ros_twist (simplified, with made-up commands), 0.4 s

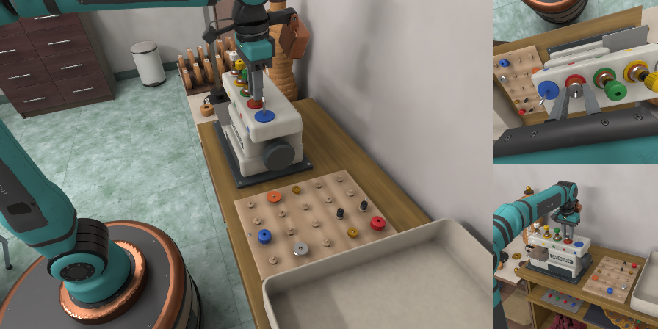R 593 -104 203, 0 0 -100, 22 98 0, 26. Camera 300 -634 530, 32 67 -67, 87 -49 -8

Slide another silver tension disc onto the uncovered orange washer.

twist: {linear: {x: -0.001, y: -0.001, z: -0.017}, angular: {x: 0.00, y: 0.00, z: 0.00}}
gripper: {position: 0.041}
